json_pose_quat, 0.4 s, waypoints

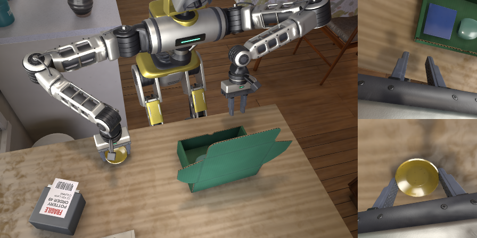R 334 -359 18, 0 0 -100, 0 -100 0, 78. L 365 92 122, 38 -2 -93, -6 -100 0, 34. Base. Camera 882 -389 952, -53 26 -81, 36 93 6
{"right": {"position": [0.334, -0.359, 0.018], "rotation": [0.000, -1.000, -0.001, -0.002], "gripper": 0.078}, "left": {"position": [0.365, 0.092, 0.122], "rotation": [0.006, 0.981, -0.028, 0.193], "gripper": 0.034}, "base": [0.000, 0.000, 0.000]}

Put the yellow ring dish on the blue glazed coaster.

{"right": {"position": [0.337, -0.353, 0.101], "rotation": [0.000, -1.000, 0.014, -0.002], "gripper": 0.073}}
